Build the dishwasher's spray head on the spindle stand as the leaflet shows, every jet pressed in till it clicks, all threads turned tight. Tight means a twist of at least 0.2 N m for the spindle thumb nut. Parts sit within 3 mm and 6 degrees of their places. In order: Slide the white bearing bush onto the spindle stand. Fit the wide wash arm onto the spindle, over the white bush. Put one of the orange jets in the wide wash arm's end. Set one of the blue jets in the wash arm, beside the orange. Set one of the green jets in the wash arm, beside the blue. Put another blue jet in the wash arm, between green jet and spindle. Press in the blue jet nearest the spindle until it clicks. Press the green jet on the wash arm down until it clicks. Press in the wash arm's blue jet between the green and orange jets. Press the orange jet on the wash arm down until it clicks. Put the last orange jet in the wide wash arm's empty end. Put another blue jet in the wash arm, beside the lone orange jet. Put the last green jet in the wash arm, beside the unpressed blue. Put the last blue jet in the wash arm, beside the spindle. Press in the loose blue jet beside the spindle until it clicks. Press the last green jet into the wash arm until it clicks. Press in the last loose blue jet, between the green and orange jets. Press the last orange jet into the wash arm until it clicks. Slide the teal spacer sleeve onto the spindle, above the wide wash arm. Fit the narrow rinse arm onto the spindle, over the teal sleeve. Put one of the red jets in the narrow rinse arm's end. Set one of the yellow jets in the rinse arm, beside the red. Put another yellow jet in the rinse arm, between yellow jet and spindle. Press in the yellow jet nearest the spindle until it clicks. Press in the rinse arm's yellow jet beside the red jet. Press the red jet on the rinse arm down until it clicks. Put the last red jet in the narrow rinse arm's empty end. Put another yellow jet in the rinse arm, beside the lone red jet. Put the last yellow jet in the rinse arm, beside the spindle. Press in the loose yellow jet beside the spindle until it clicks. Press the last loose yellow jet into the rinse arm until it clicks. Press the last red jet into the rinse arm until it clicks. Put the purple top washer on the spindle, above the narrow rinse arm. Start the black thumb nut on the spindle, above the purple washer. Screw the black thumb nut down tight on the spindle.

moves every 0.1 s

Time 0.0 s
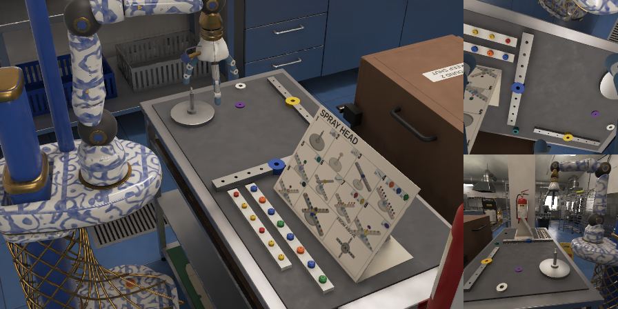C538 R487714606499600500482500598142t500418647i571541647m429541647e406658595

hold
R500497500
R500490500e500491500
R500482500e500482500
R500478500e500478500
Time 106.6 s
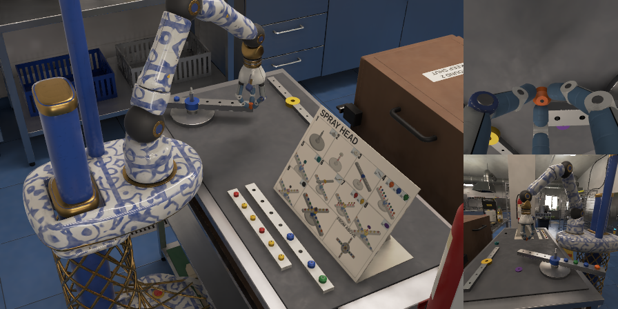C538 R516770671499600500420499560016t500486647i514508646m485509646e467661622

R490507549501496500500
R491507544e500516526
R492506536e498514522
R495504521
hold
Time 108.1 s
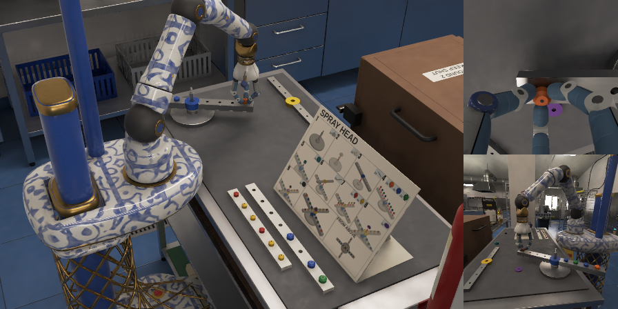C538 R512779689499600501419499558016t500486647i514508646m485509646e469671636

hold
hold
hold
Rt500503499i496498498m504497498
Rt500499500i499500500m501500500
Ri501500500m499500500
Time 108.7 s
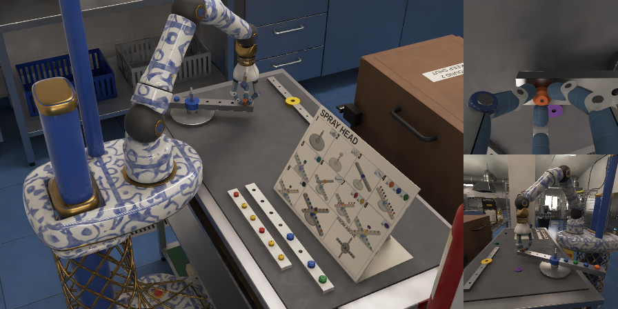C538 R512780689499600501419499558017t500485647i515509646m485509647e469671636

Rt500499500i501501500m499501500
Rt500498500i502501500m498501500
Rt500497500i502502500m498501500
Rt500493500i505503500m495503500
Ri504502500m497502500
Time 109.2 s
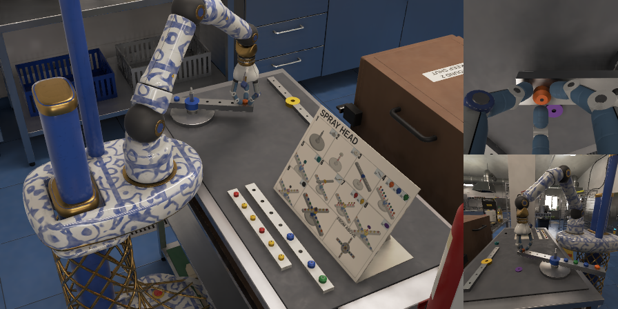C538 R512780689499600501419499558025t500481647i518511646m482511647e469671636

hold
hold
R500496499
R500489499
R500481500
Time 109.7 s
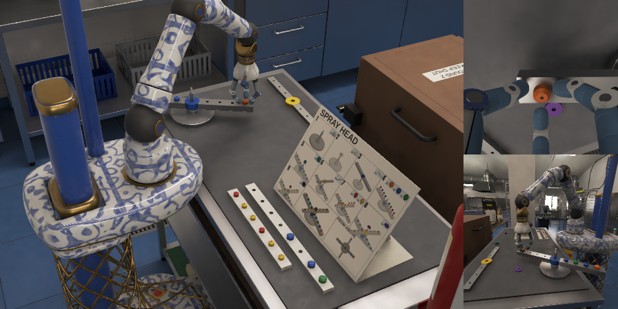C538 R512777689499600501419499558031t500477647i521512646m480512647e469670635

R500475500
R500478500
R500488500
hold
hold
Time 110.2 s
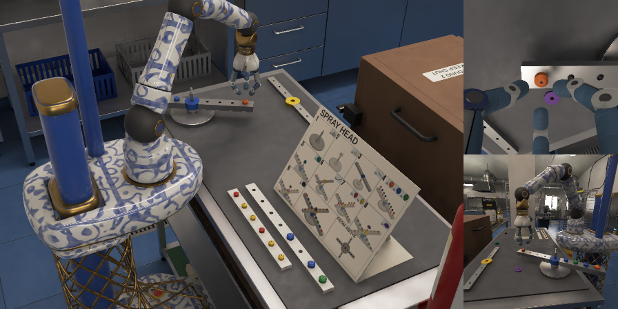C538 R512769689499600501419499558031t500477647i521512646m480512647e467667632

hold
R504497480
R507494460500501500500
R508493448500502500500
R508495447500503500500
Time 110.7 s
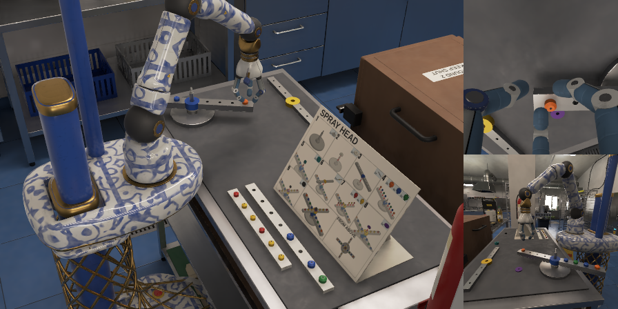C538 R515767672499600502420499560031t500477647i521512646m480512647e466661624

R509497448499504500500
R509497448499505501500e495489478
R510498447499505501500
R509499448499505500500
R510501448499506500500
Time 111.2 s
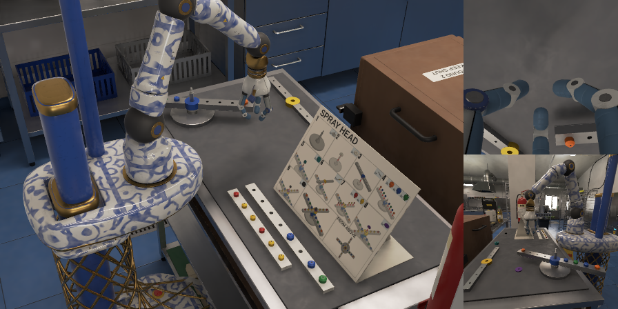C538 R520766644499600502426499567031t500477647i521512646m480512647e464655610

R510502448499507500500
R510502449499507500500
R510503448499507500500
R509504448499507500500
R510505448499507500500
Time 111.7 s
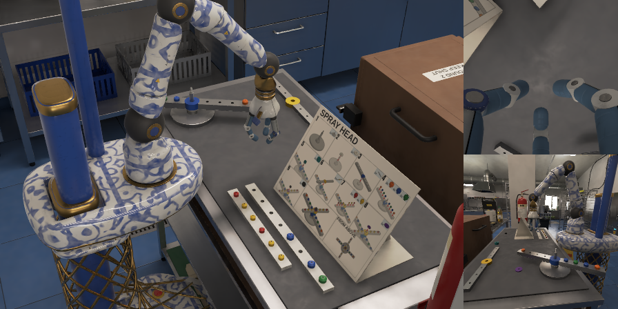C538 R525768616499600501435499576031t500477647i521512646m480512647e464652601

R510505448499507500500
R510506449499507500500
R510507448499507500500
R510508448499507500500
R510509448499507500500e516505494
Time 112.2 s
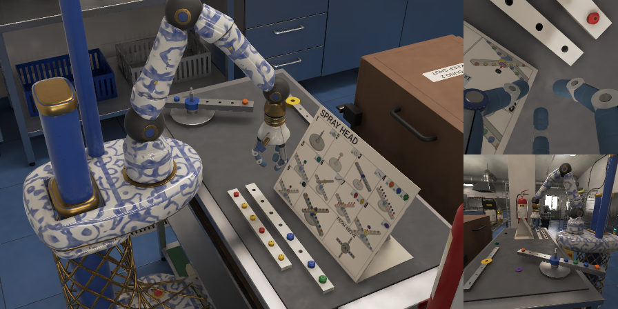C538 R530772587499600501446499584031t500477647i521512646m480512647e470653594

R510509449499506499500
R510509449499506499500
R510510448499506500500
R511511449499505500500
R510511450499504499500
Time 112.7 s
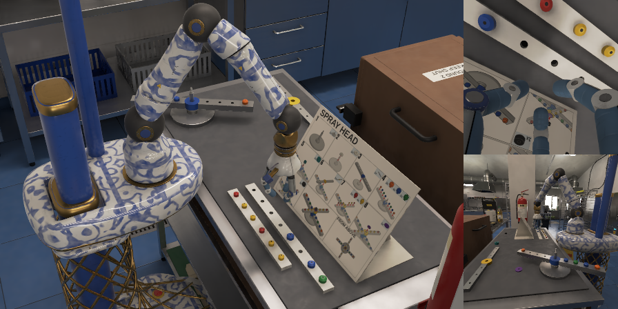C538 R536778560499600501455499589031t500477647i521512646m480512647e481658588

R509511451499504499500
R509512451499503500500
R509511457499502500500
R507510465e515513485
R503506480e508508493
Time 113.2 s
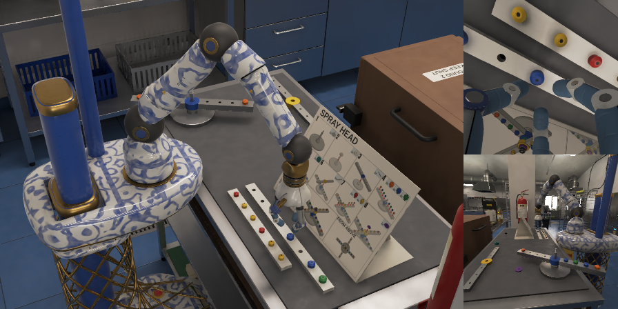C538 R540784537499600500458499591031t500477647i521512646m480512647e492666577

Re502502498
hold
R500499500
R500501500
R500508501
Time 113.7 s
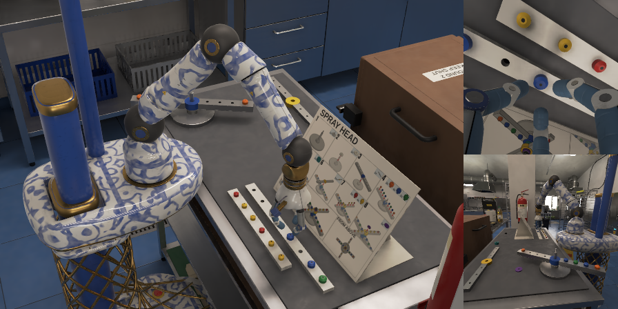C538 R540784537500600500458500591031t500477647i521512646m480512647e493667576

R500516501
R500517501
R500514501
R500510500
R500509500
